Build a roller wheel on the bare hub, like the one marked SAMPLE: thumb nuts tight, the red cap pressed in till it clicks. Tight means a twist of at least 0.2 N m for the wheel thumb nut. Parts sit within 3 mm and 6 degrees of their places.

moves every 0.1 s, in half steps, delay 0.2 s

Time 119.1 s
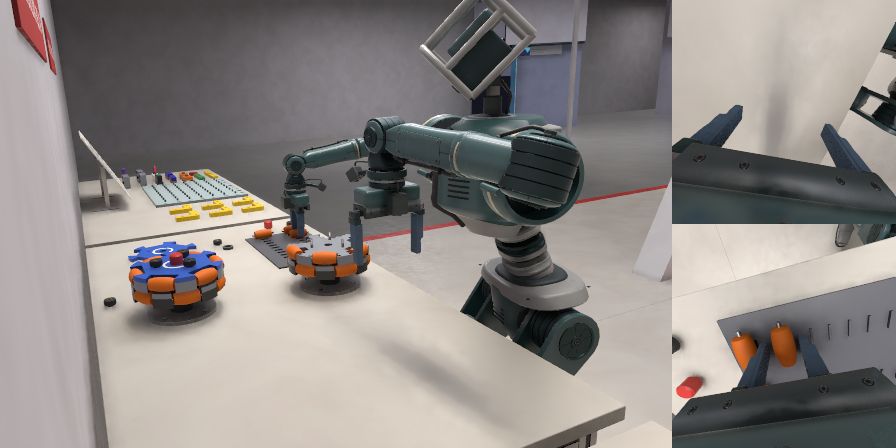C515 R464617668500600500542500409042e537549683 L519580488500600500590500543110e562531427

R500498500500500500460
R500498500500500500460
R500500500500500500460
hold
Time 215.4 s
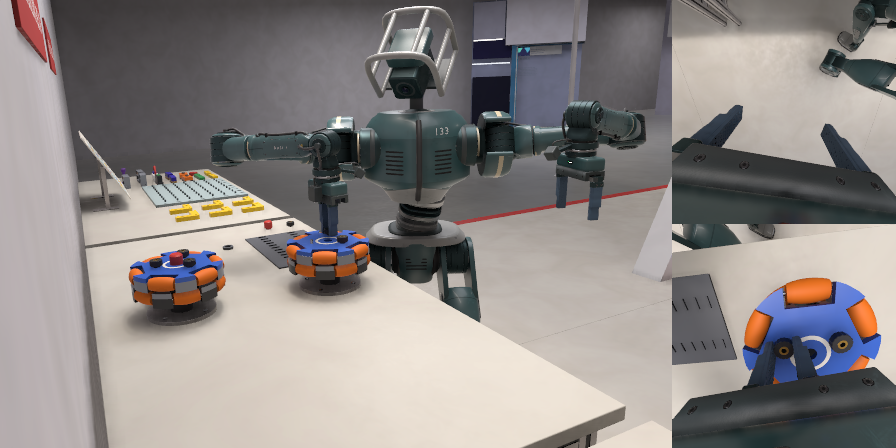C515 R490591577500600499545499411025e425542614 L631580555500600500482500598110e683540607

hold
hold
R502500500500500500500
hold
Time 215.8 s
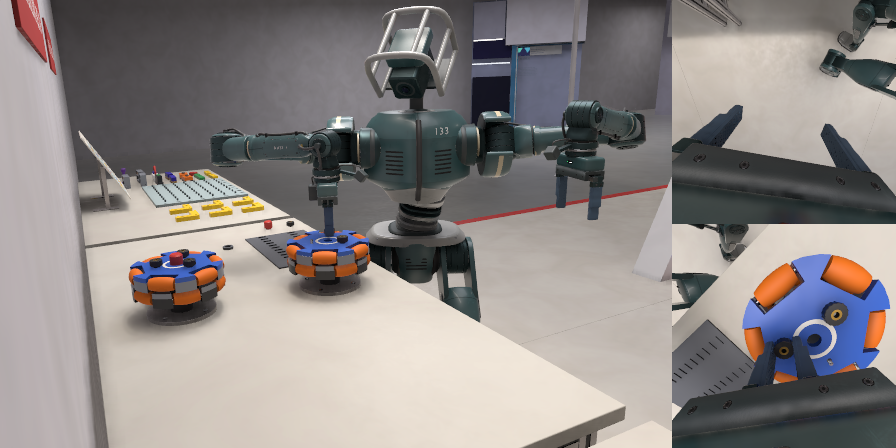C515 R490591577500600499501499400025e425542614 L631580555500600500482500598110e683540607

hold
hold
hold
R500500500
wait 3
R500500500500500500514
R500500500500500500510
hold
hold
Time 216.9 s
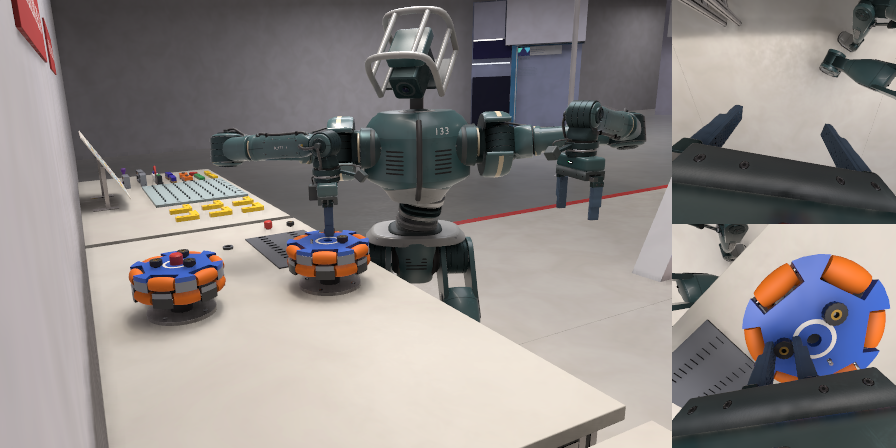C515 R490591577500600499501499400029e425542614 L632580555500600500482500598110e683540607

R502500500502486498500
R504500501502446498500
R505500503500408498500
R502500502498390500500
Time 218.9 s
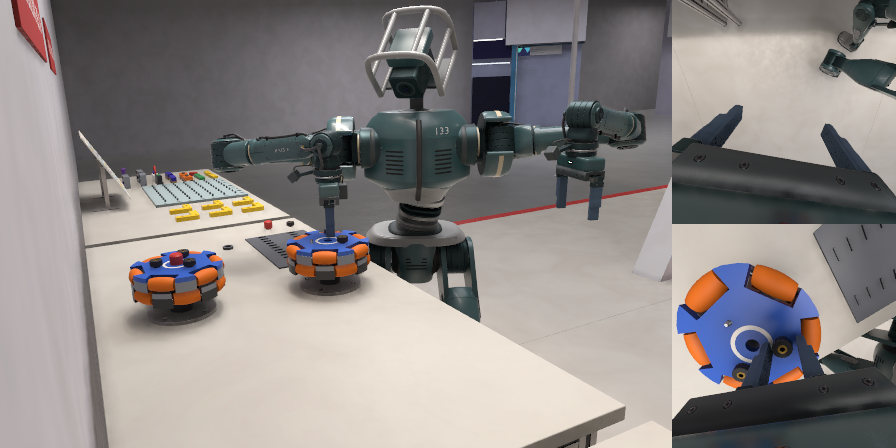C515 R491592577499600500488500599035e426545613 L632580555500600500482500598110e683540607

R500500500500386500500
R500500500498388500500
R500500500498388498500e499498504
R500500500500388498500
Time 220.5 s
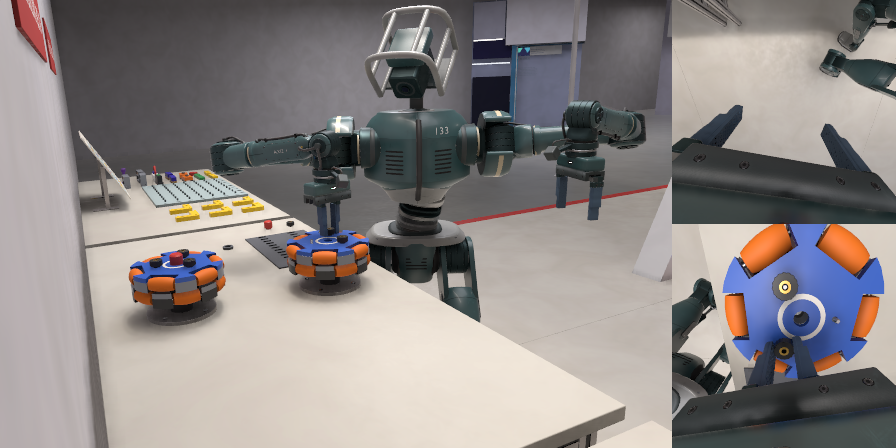C515 R490592577500600499422499437025e425548614 L631580555500600500482500598110e683539607

R505500503502578500500
R505500503502604500500
R505500503502612500500
R505500503502614500500
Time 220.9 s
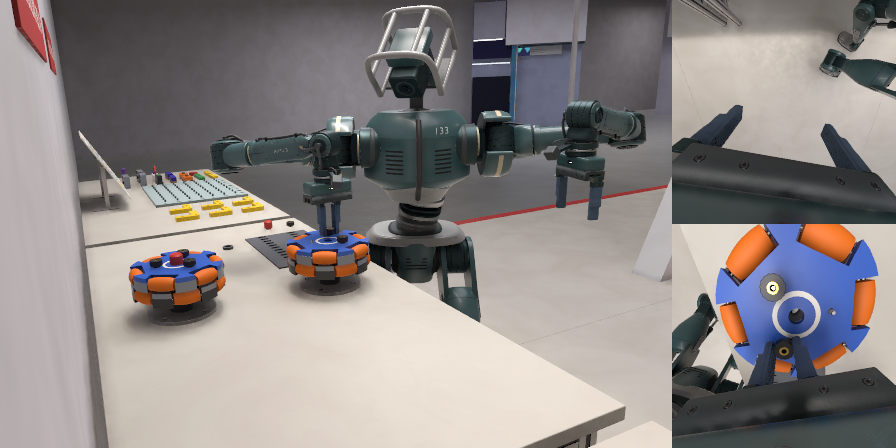C515 R490592577500600499408499460024e425547614 L631580555500600500482500598110e683539607

R505500503502614500500e502494498
R505500503502614500500
R505500503502614500500
R505500503502614500500
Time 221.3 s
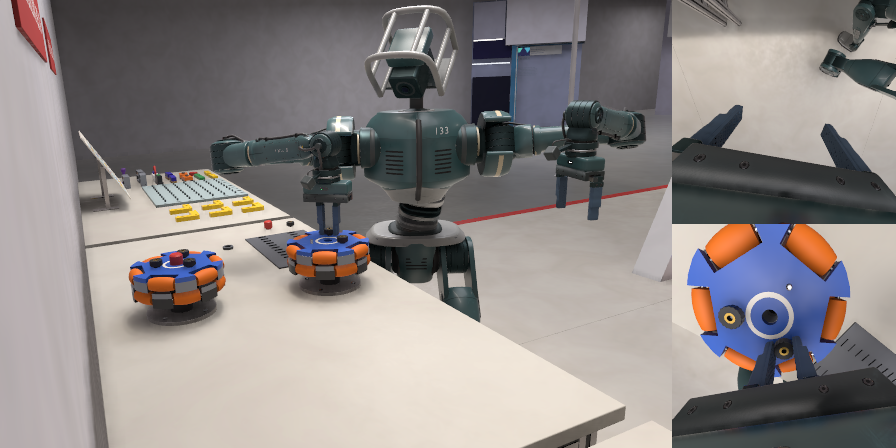C515 R490592577499600499408500540024e425546613 L631580555500600500482500598110e683540607

R505500503502614500500e502492498
R505500503502614500500
R505500503502614500500
R507500503502614498500
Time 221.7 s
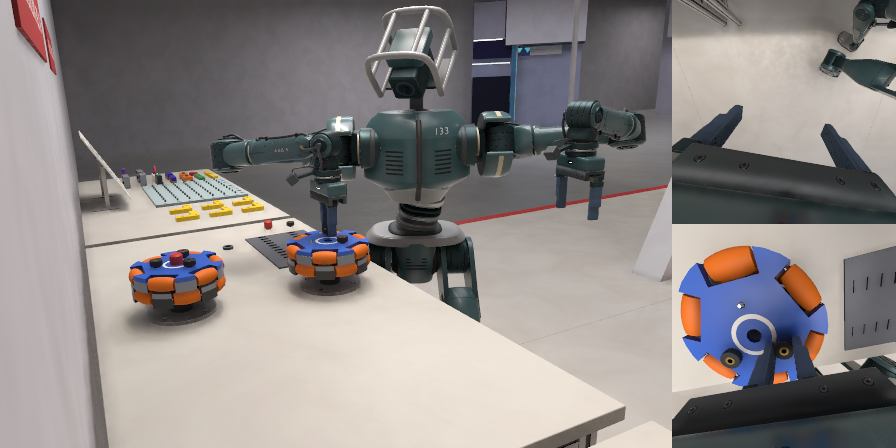C515 R490592577499600499467500594024e426546613 L631580555500600500482500598110e683540607

R507500503502614498500
R507500503502614498500e502492500
R507500503502614498500
R507500503502614498500
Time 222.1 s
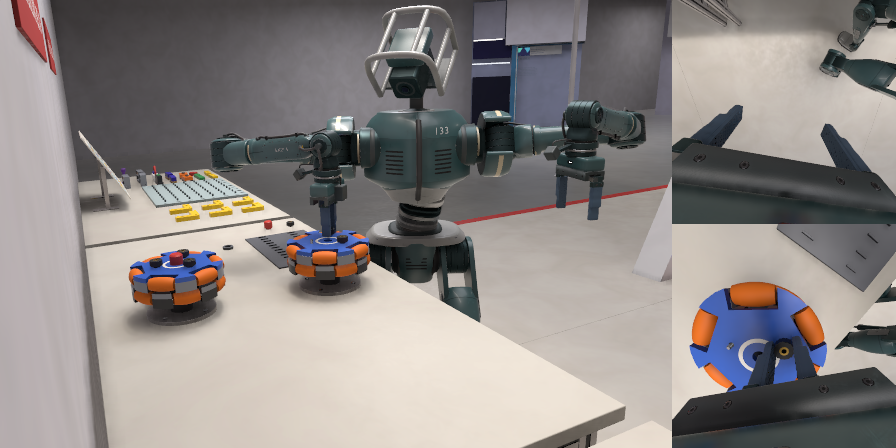C515 R490592577499600500547501588024e426545613 L631580555500600500482500598110e683539607

R506500501502614498500
R506500501502614498500
R504500501502614498500e499492504
R504500501502614498500
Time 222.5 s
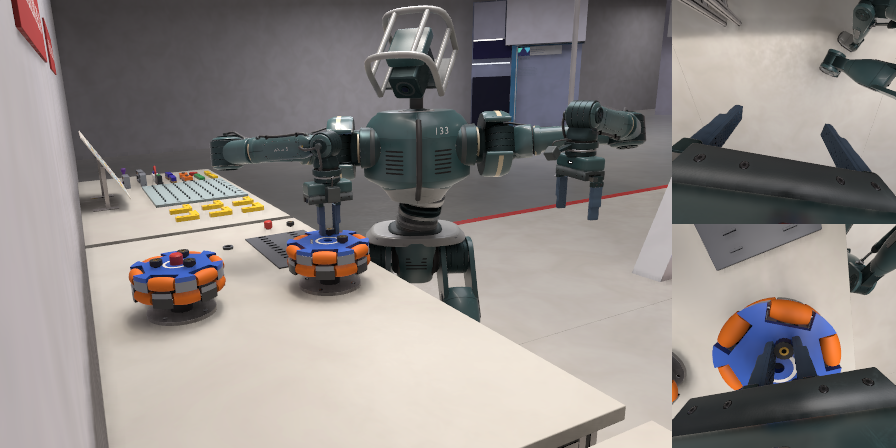C515 R490592577499600500597501525024e425544613 L631580555500600500482500598110e683540607

R504500501502616498500
R504500501502616498500
R504500501500614498500
R504500501500614498500
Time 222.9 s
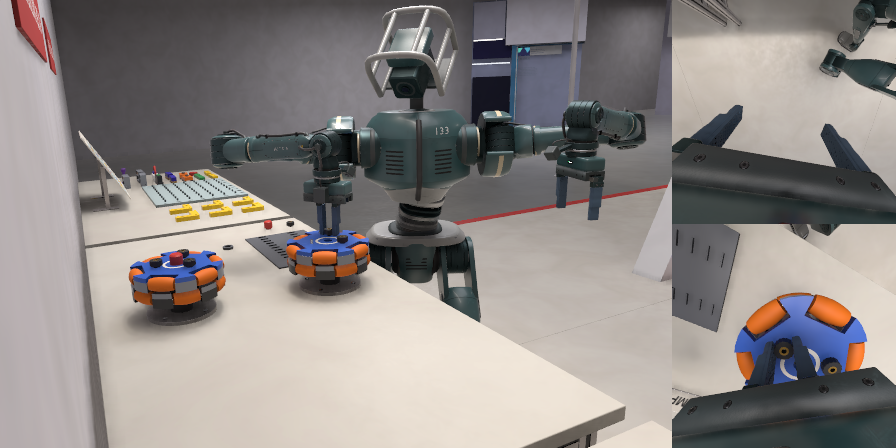C515 R490592577499600500584500445024e425543614 L632580555500600500482500598110e683540607

R504500501500614498500e502492502
R504500501500582498500
R504500501500536498500
hold
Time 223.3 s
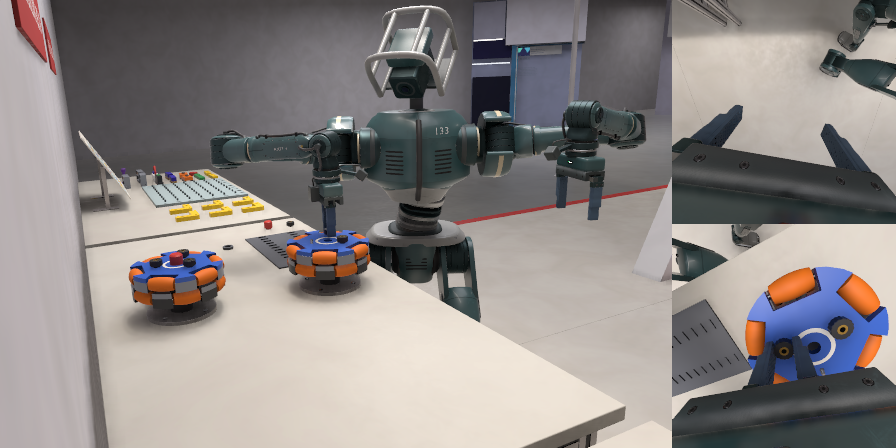C515 R490592577500600500516500401024e425543614 L631580555500600500482500598110e683540607

hold
R500500500500500500500
hold
hold
hold
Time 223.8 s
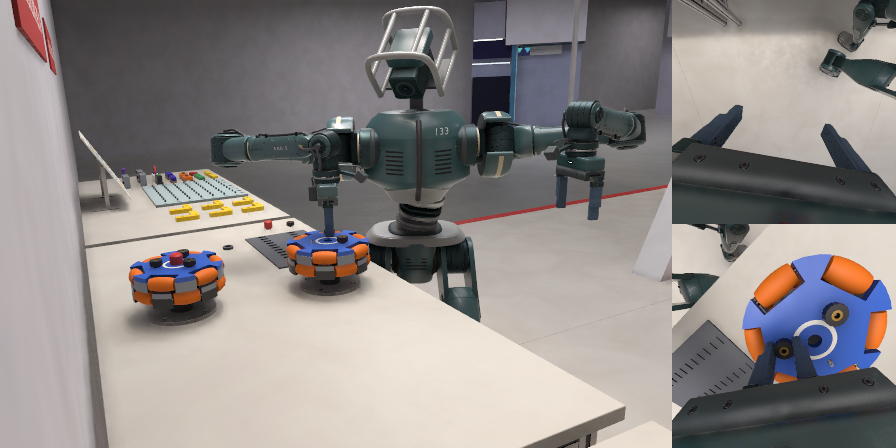C515 R490592577500600500501500400024e425543614 L632580555500600500482500598110e683540607

R500500500500500500515
R500500500500500500510
hold
hold
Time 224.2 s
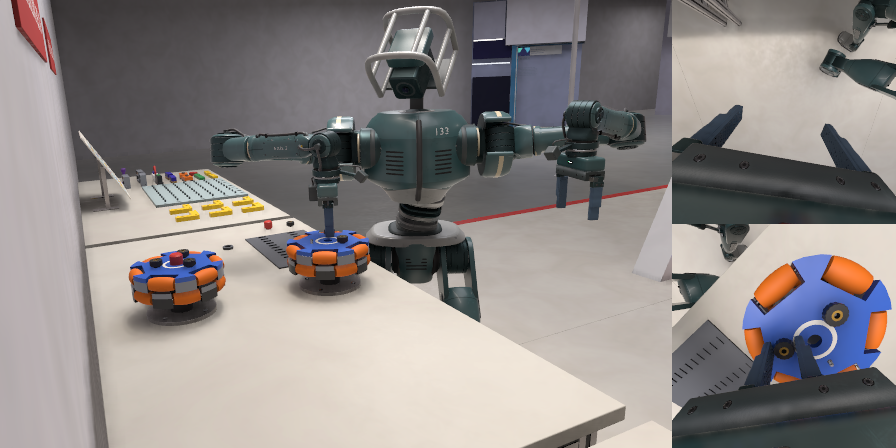C515 R490592577500600500501500400034e425543614 L632580555500600500482500598110e683540607

R500500500500494500500
R502500502500456498500
R504500501500414498500
R502500502500392498500
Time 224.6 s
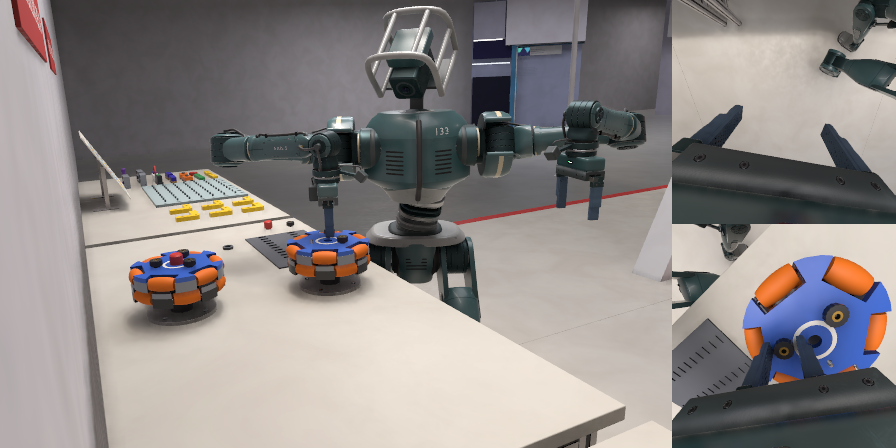C515 R490592577500600500506500400034e425543614 L632580555500600500482500598110e683540607

R500500500498388500500
R500500500498386500500e502498498
R502500500500386500500
R500500500500386498500
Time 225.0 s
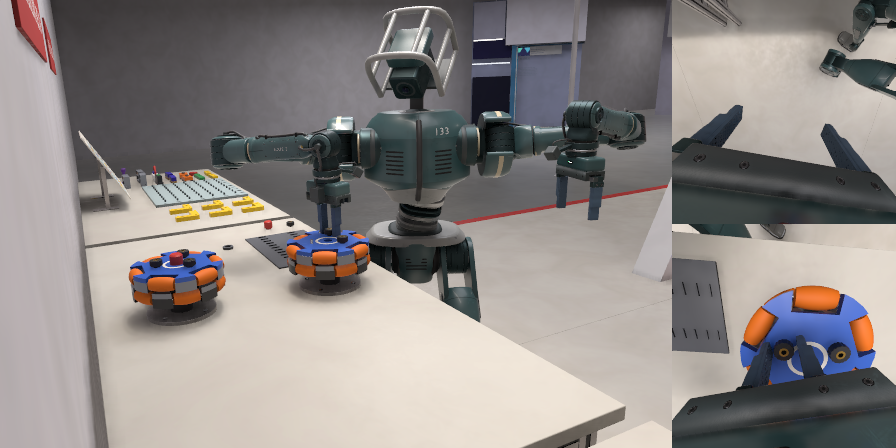C515 R491592577500600500574499433034e425544614 L632580555500600500482500598110e683540607

R500500500500388498500
R500500502500388500500
R500500500498388500500e502498498
R500500500498386500500
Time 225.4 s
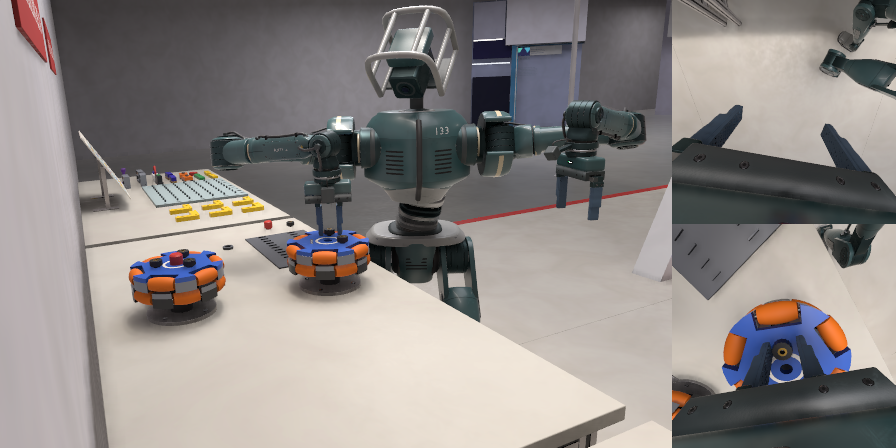C515 R491592577501600501600499509034e425544614 L632580555500600500482500598110e683540607

R500500500500386500500
R500500500500388500500
R500500500500388498500
R500500500500388498500e498498502
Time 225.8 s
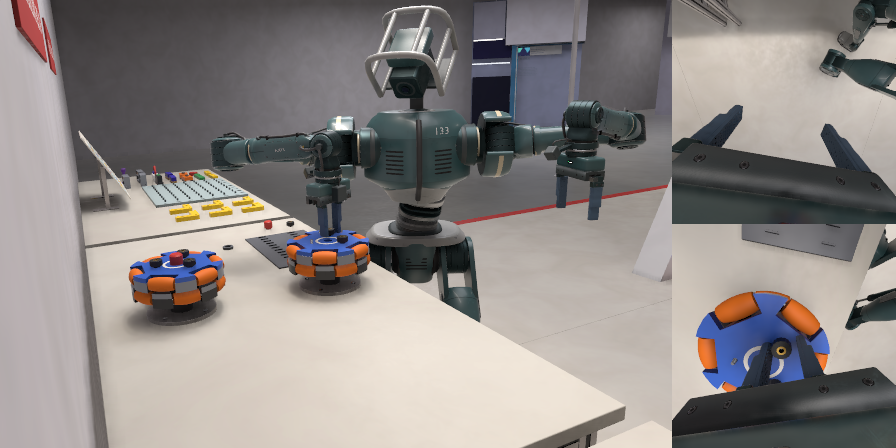C515 R491592577500600501560500580034e426545613 L632580555500600500482500598110e683540607

R498500500498386500500
R500500500498386500500
R500500500500388500500
R500500498500388498500
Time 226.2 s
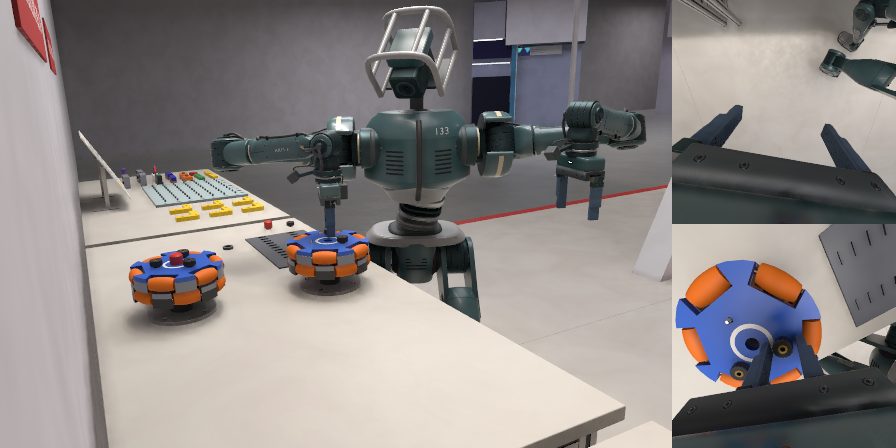C515 R491592577499600500482500598034e426545613 L632580555500600500482500598110e683540607

R500500498500388498500e498502502
R500500500498388500500
R500500500498386500500
R500500500500386500500
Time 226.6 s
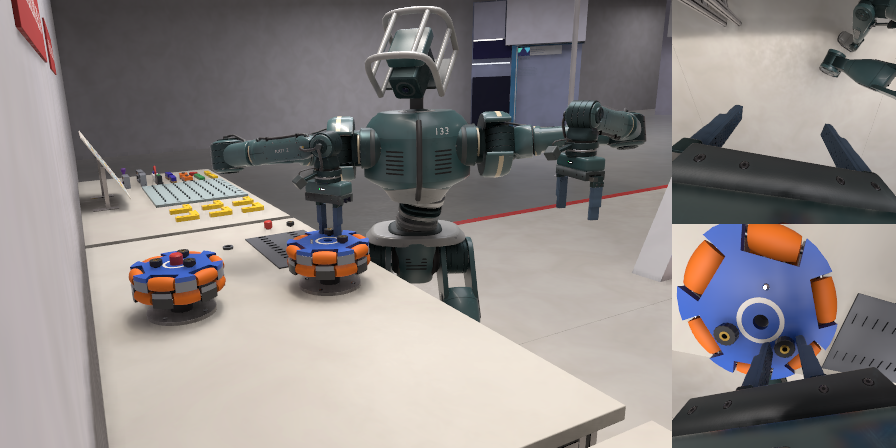C515 R491592577500600500416500553034e426546613 L632580555500600500482500598110e683540607

R500500500500388498500e499498504
R500500500500388498500
R500500500500394498500
R500500500500432500500
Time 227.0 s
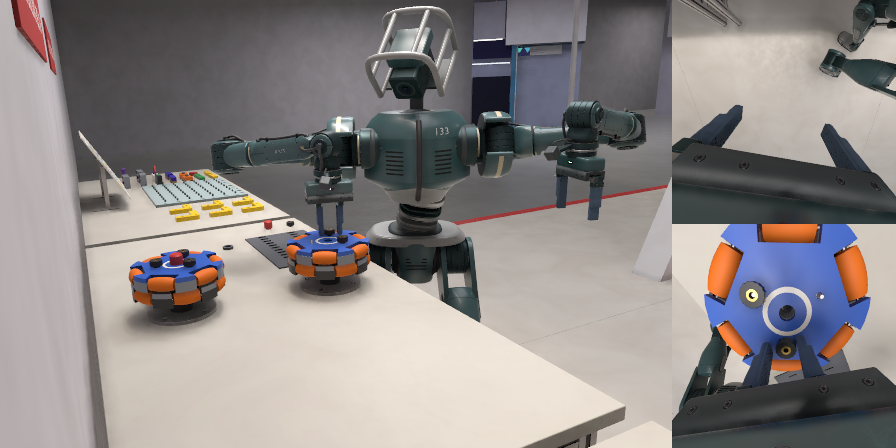C515 R491592577500600499404500474034e426547613 L632580555500600500482500598110e683540607

hold
hold
hold
R500500500500500500466
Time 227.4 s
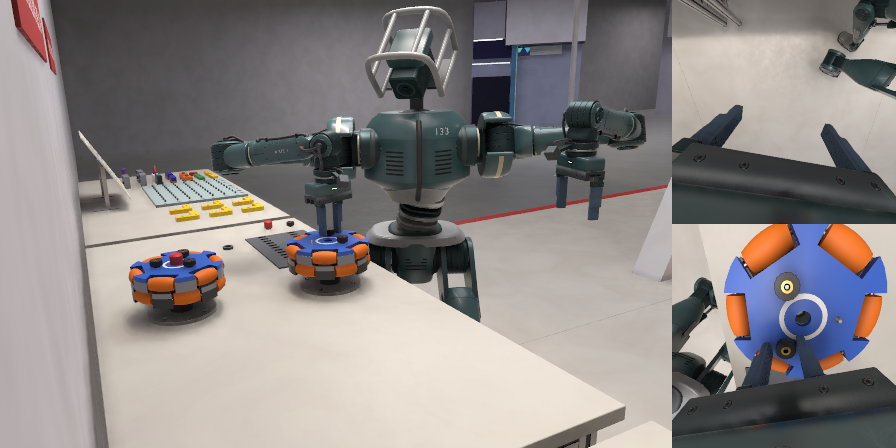C515 R491592577500600500422500438034e426547613 L632580555500600500482500598110e683540607

hold
hold
hold
R505500503500524500500
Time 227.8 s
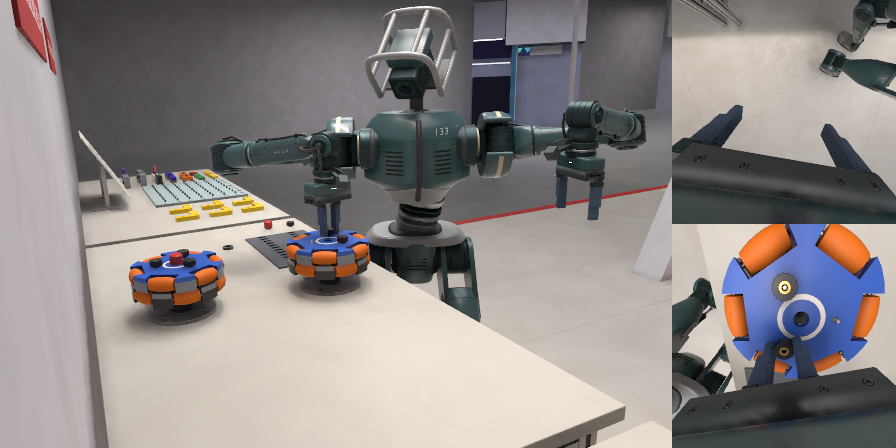C515 R490592577499600499422499438025e426547613 L631580555500600500482500598110e683540607

R505500503500568500500
R505500503500602500500e500494500
R505500503500612500500
R505500503502614500500
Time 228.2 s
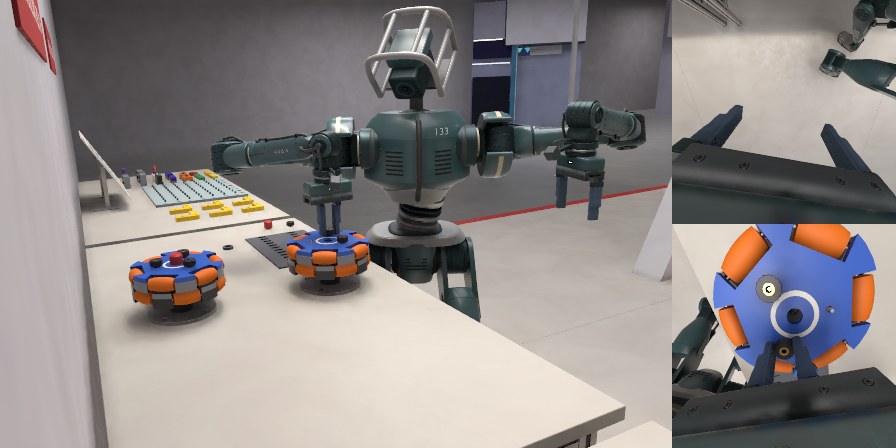C515 R490592577499600499406499465025e426547613 L631580555500600500482500598110e683540607

R505500503502614500500
R505500503502614500500e502496498
R505500505502614500500
R505500505502614500500
